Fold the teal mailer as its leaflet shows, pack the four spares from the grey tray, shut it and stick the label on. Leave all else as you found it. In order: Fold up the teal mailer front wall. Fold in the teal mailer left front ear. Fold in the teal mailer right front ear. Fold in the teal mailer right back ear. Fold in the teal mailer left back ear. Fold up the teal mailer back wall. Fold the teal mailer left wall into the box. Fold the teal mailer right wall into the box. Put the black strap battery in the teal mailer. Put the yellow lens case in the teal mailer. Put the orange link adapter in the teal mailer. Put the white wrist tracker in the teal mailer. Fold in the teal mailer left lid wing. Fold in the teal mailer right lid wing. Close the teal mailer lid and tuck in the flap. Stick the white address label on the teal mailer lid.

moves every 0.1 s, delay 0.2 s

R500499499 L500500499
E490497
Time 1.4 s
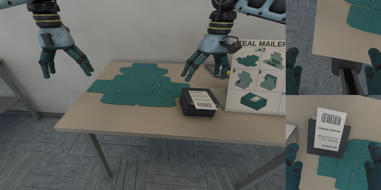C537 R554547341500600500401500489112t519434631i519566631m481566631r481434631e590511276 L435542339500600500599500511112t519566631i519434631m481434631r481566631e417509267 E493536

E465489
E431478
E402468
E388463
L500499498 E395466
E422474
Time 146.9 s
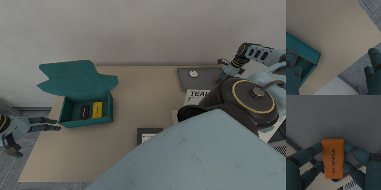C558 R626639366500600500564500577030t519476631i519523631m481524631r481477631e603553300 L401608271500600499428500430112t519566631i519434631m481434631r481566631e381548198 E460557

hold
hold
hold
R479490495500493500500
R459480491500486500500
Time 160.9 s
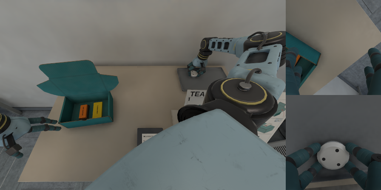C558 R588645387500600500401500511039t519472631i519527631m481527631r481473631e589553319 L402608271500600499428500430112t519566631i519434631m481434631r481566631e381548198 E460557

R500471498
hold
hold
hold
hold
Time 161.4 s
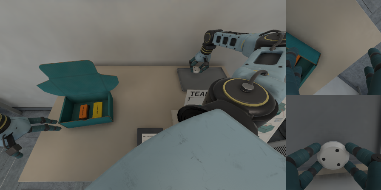C558 R588635387500600500401500511039t519472630i519527631m481527631r481473631e593551316 L402608271500600499428500430112t519566631i519434631m481434631r481566631e381548198 E460557

hold
R481489493500495500500
R462480488500491500500
R447474483500487500500
R443474479500486500500
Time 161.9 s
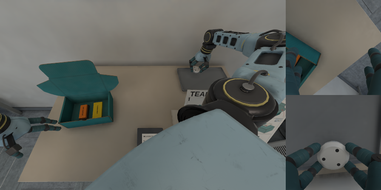C558 R587635386500600500401500510039t519472630i519527631m481527631r481473631e593550315 L402608271500600499428500430112t519566631i519434631m481434631r481566631e381548198 E460557

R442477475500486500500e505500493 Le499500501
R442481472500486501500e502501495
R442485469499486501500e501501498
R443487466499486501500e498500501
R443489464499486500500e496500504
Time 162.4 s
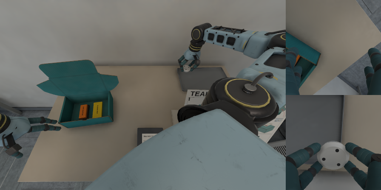C558 R565625378501600500400501492039t519472630i519527631m481527631r481473631e597549311 L402608271500600499428500430112t519566631i519434631m481434631r481566631e381548198 E460557

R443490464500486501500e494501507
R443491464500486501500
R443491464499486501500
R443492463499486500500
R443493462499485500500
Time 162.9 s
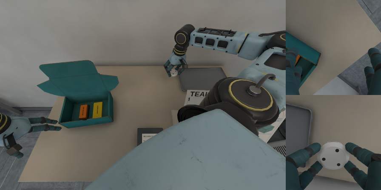C558 R541621365500600501404501472039t519472630i519527631m481527631r481473631e596550313 L402608271500600499428500430112t519566631i519434631m481434631r481566631e381548198 E460557

R443494462499485501500t500512498i500482495m500483495r500518495
R444495462499486501500t500492503i500512504m500512504r500488504
R446496463499486501500t500490503i500517505
R461497473i500517504r500484504
R479498485500494501500i500507501r500493501
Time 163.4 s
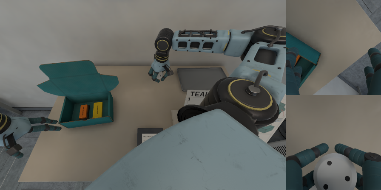C558 R518618350500600500412500453012t519483629i519512628m481512627r481488627e588550322 L402608271500600499428500430112t519566631i519434631m481434631r481566631e381548198 E460557

Rr500498500
Rm500501500
Ri500499500
hold
hold
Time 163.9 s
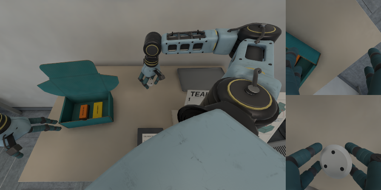C558 R508618344500600500416500445037t519474631i519527631m481526631r481473631e582550326 L402608271500600499428500430112t519566631i519434631m481434631r481566631e381548198 E460557

R500503499
R500509499
R500518499
R501527499
R501534499i500499499r500501500
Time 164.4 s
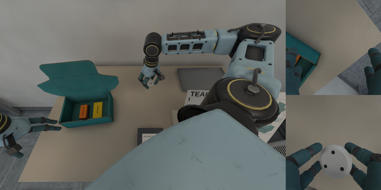C558 R508619344500600500416500445036t519474631i519527631m481526631r481473631e582551326 L402608271500600499428500430112t519566631i519434631m481434631r481566631e381548198 E460557

R501539498
R500541499
R500540498
R500536499
R501531499
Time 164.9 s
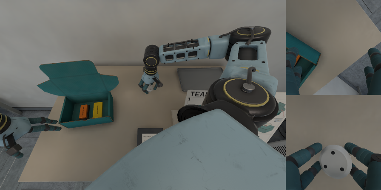C558 R508633344500600500416500445036t519474631i519526631m481526631r481473631e579554328 L402608271500600499428500430112t519566631i519434631m481434631r481566631e381548198 E460557

R501524499i500499500r500501499
R501517499t500497500i500502500m500502500r500499499
R500510499t500486500i500515500m500514500r500485499
Rt500486500i500519500m500515500r500482500
Ri500512500r500488500
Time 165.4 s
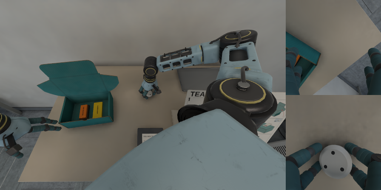C558 R508646344500600500416500445037t519473631i519527631m481526631r481473631e576557330 L402608271500600499428500430112t519566631i519434631m481434631r481566631e381548198 E460557

Rt500496500
hold
Ri500499500
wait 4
R501500499
hold
hold
R501499499
hold
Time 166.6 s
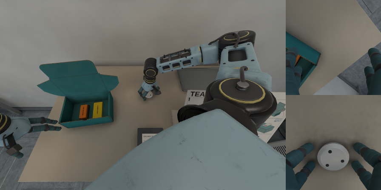C558 R508647344500600500416500445065t519459631i519541631m481541631r481458631e576558330 L402608271500600499428500430112t519566631i519434631m481434631r481566631e381548198 E460557

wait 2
R499500501
R498500502t500506500i500494500m500495500r500506500
Rt500512500i500488500m500488500r500513500
Rt500512500i500488500
Rt500505500i500494500m500489500r500510500
Rt500504500i500495500m500494500r500505500
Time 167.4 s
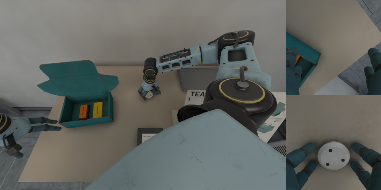C558 R508647344500600500416500445055t519465631i519536631m481537631r481463631e575558330 L402608271500600499428500430112t519566631i519434631m481434631r481566631e381548198 E460557

Ri500497500m500498500r500502500
Rt500506499i500491499m500493498r500507499
Rt500510497i500486497m500487496r500513497
R500498499t500510497i500485496m500486496r500514496
R500493499t500506499i500491498m500492498r500508498
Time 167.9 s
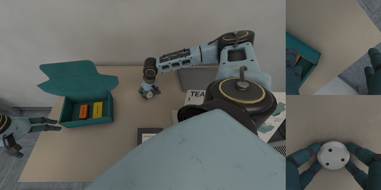C558 R508647345500600500416500445041t519472631i519529631m481528631r481472631e575558330 L402608271500600499428500430112t519566631i519434631m481434631r481566631e381548198 E460557

R500487499
R498478497
R495469495
R488456491500498500500
R481447485500496499500e496489504
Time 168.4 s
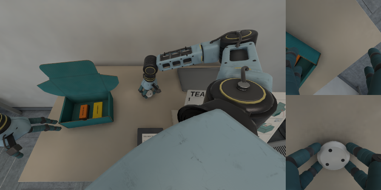C558 R507642344499600500416500445039t519473631i519528631m481527631r481473631e576557330 L402608271500600499428500430112t519566631i519434631m481434631r481566631e381548198 E460557

R470446478500493499500t500508498i500488497m500490497r500510498e485489510
R463451473500490499500t500509498i500487497m500488497r500511497e473490515
R464461473500490499500i500486497m500487497r500512497
R472472478500491500500
R484483486
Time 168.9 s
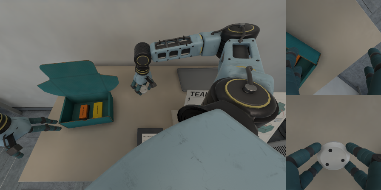C558 R497623337500600500421500439039t519473631i519528631m481527631r481473630e573553332 L402608271500600499428500430112t519566631i519434631m481434631r481566631e381548198 E460557

R493492493m500488497
R498497497500499500500
hold
hold
hold
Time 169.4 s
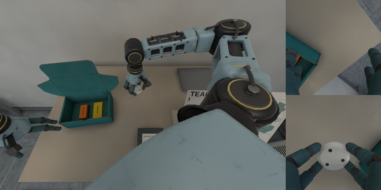C558 R491617333500600501425501434039t519473631i519528631m481527631r481473630e567551335 L402608271500600499428500430112t519566631i519434631m481434631r481566631e381548198 E460557

B500503497
B501510489
B503521477
B504533465
B506543454
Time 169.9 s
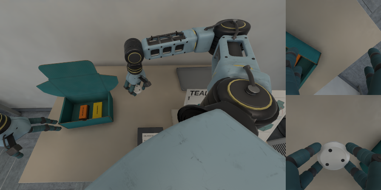C558 R491617332500600500425500434039t519473631i519528631m481527631r481473630e566551335 L401608271500600499428499430112t519566631i519434631m481434631r481566631e382548197 E460557

Rt499506499i500491498m500493499r500507499 B507552445
B509558438
B510563433
B511565430
B510566429
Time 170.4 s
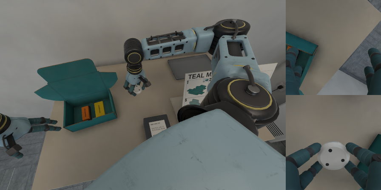C557 R491617333500600501425501434039t519473631i519528631m481527631r481473631e566552338 L402608271500600500428500430112t519566631i519434631m481434631r481566631e384548197 E460557

B510564431
B510561435
B509555441
B507547449
B505538459
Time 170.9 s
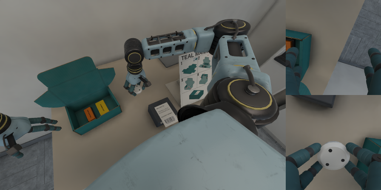C557 R491617333500600501425501434039t518473631i519528631m481527631r481473631e567552338 L402608272500600500428500430112t519566631i519434631m481434631r481566631e385548198 E460557

B503528471
B502516483
hold
hold
hold
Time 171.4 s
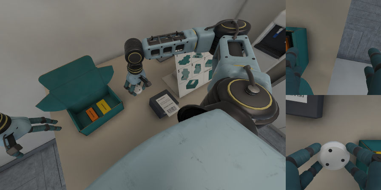C557 R492617333501600501425501434039t518473631i519528631m481527631r481473631e568552336 L402609272500600500428500430112t519566631i519434631m481434631r481566631e383548199 E460557

hold
hold
hold
hold
hold
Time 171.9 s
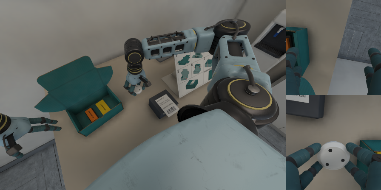C558 R491617333500600500425501434039t518473631i519528631m481527631r481473631e567551335 L402608271500600499428500430112t519566631i519434631m481434631r481566631e382548198 E460557

E501500
E515500
E542500
E576499
E603499
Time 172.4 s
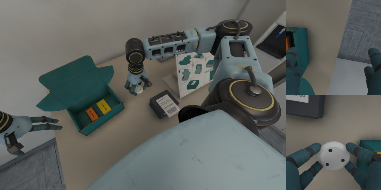C558 R494617333500600500423501436039t518473631i519528631m481527631r481473631e570551333 L403608274500600499426500432112t519566631i519434631m481434631r481566631e381548201 E462557

E614498
E604498
E575499
hold
hold
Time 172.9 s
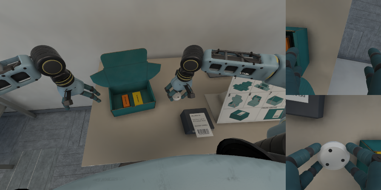C557 R544617322501600500402501481039t518473631i519528631m481527631r481473631e610552285 L436609314500600499403500476112t519566631i519434631m481434631r481566631e381548261 E491557

hold
hold
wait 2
R497500501 L499500500500499500500t500499500i500502500m500501500r500499500
R481501512 L498499504498492498500t500488500i500512500m500512500r500488500
R463502524 L496499508497485496500r500488500
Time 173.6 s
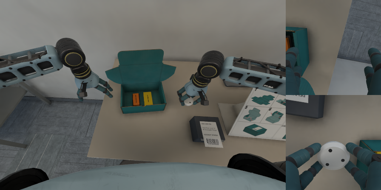C557 R553617317501600500400501491039t518473631i519528631m481527631r481473631e615552274 L445609320500600499401500486112t519566631i519434631m481434631r481566631e385548273 E497557

R448503534 L494500512495479495500t500490499i500510499m500511499r500489499
R441503536500501500500t500507498i500489497m500491498r500509498 L493500514495477495500t500490499i500510499m500510499r500489499
R437503533t500508498i500488497m500489498r500511497 L492500514495476495500t500489500i500511500m500511500r500488500
R435502527t500509498i500486496m500488497r500512497e443505540 L493499513495476495500t500488500i500512500m500512500r500487500
R433503520r500512497e440504535 L494499513495476494500t500494500i500512500m500512500r500494500
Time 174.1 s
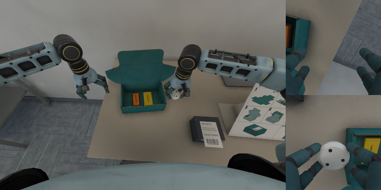C557 R537618328501600499400501491039t519473631i519528631m481527631r481473631e604553288 L443609324506600494407503463084t519549631i519449631m481450631r481550631e385549273 E497557

R434507515m500488497e442504528 L494499513495476494500t500495500i500504500m500505500r500495500
R444523510 L494500514495476494500t500496500i500505500m500505500r500496500
R459540506501500501500 L493500514495476495500t500494500i500508500m500508500r500490500
R477551503 L494499514495476495500t500498500i500503500m500502500r500497500
R491553501 L494499513495476495500
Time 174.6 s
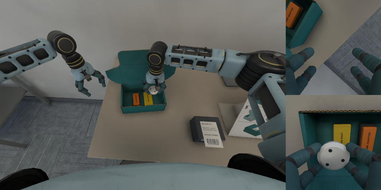C557 R511623336501600499400501491038t519473631i519528631m481527631r481473631e581556302 L441608330517598491426506434061t519538631i519461631m481462631r481539631e386550274 E497557

R499544499 L495499513495476495500e501500501
R501532498 L494499513495476495500e501499501
R501520498 L494499513495476495500
R501511499 L494499514495476495500
Rt500505499i500491498m500493499r500507498 L495500517495476495500
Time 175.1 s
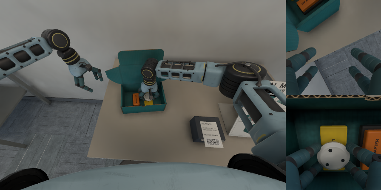C557 R507641337500600499400500491038t519473631i519528631m481527631r481473631e572565302 L438608336527596490453504412057t519537631i519464631m481463631r481536631e386550274 E497557

R501502499 L496499521496476495500
L498499533497476496500
Rt500506499i500490498m500492498r500509498 L502499545498476497500
Rt500507499i500488498m500490498r500510498 L511500554499477499500
Rt500508498i500487497m500489498r500512497 L520500555500480500500
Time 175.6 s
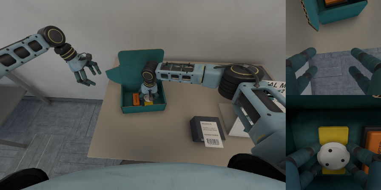C557 R507643337500600500400500491039t519473631i519528631m481527631r481473630e572566302 L436608346536593495486500401057t519537631i519464631m481463631r481536631e388551276 E497557

Rt499509498i500486497m500488498r500513497 L532499540501486501500e539499530
L538499522e529497520
Rr500512497 L531498508
Rm500488497 L518499501
hold
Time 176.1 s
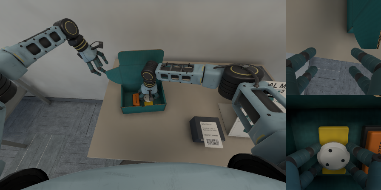C557 R507643336500600500400500491038t519473631i519528631m481527631r481474630e572566302 L446609363537593502508499400057t519537631i519464631m481463631r481536631e402552288 E497557

hold
hold
R501502499 L504499490
R501503499 L506499482501500499500
L508499475
